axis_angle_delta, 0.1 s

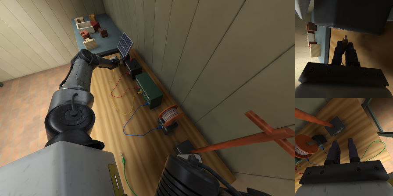R 296 -30 337, 43 -21 -88, -44 -90 0, 23. L 309 946 54, 40 79 -46, 0 -50 -87, 12. Base. Head 63 57. Camera 192 62 679, 25 48 -84, 89 -45 0

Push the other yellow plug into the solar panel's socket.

right position: 0.0 0.0 0.0
left position: 0.1 0.1 -0.1; rotation: 0.39 -0.06 0.92 0.1; gripper: 0.0
base: 0.0 0.0 0.0
